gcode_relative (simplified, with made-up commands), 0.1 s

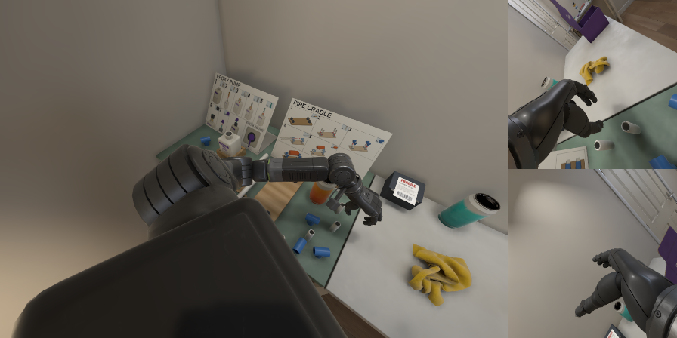R 480 -200 600, 66 75 0, 74 -66 15, 96, tips 15 -12 123, 21 106 124, 4 106 125, -13 107 122, -28 104 102. L 461 123 121, 16 -4 -99, -47 88 -11, 39, tips 15 -19 125, 24 -74 125, 6 -74 125, -10 -40 66, -22 -39 60. Base. Head 61 51. Camera 29 67 695, 30 55 -78, 88 -48 0

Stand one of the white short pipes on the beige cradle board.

T1 G91 G1 X-0.6 Y0.3 Z0.3
T2 G91 G1 X-12.5 Y5.4 Z-3.1 A0.3 B2.6 C-0.3 S39.3
